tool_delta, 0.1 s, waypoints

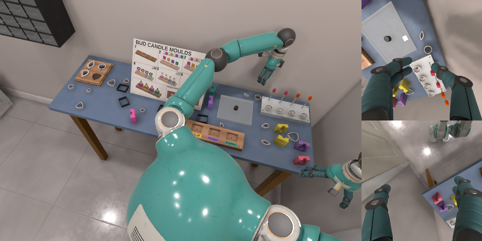R 503 718 211, 0 100 0, -68 0 74, 126, tips 0 -75 146, 12 74 147, -12 74 147. L 442 755 761, 0 100 0, 69 0 72, 39, tips 0 28 146, 12 -27 146, -12 -28 147. Base. Camera 929, 2 83 56, 100 -3 0

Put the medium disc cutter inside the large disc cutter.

R500501501 L498511534499499494500t500500500i500499500m500500500 B500500500
